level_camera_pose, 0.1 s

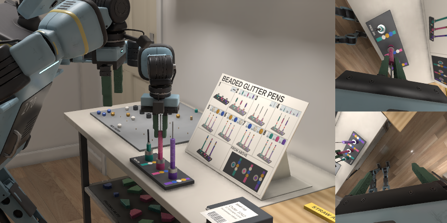R -132 321 1177, 0 100 0, -11 0 -99, 110. L -23 522 1458, 0 100 0, 99 0 -14, 14. Base. Camera 1454, 0 30 96, 100 0 0
R467580544500600500489500401110 L494631615500600500599500486014 B500500500

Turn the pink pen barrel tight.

L494631615500600500591500458009
